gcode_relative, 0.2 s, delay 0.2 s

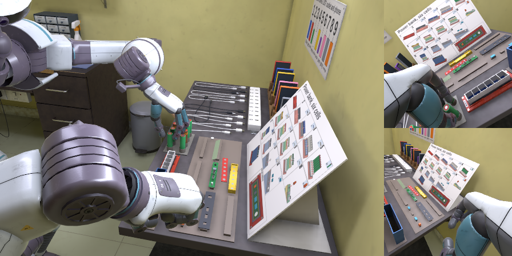R 755 -355 169, -17 25 -95, 85 52 -1, 11, tips 24 36 133, 26 80 135, 9 54 92. L 647 101 72, 4 1 -100, -100 0 -4, 25, tips 22 -35 154, 30 -80 155, 6 -80 155. Base. Camera 855 -712 578, -14 86 -50, 98 18 4

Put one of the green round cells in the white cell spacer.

T2 G91 G1 X0.0 Y0.0 Z0.0 A0.0 B0.0 C0.0 S18.9
T2 M100 (thumb) 0.3 -4.6 0.0
T2 M100 (index) 0.2 4.6 0.0
T2 M100 (middle) 0.0 3.1 0.0
